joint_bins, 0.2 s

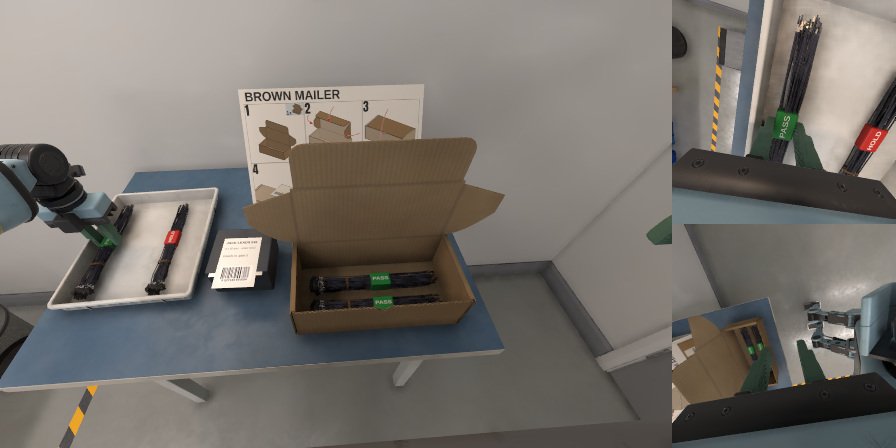R joints 156 63 -83 132 -47 107 -13, 284 -259 373, 0 0 -100, -100 0 0, 36. L joints 104 46 -88 48 89 -78 4, 618 487 32, 1 0 -100, 4 -100 0, 26. Torso joints 403. Base. Camera 193 -5 526, 66 -4 -75, -6 -100 0

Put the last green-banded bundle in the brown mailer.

128 128 128 128 128 128 128 83 138 143 131 159 125 115 138 1 128 128 128 128
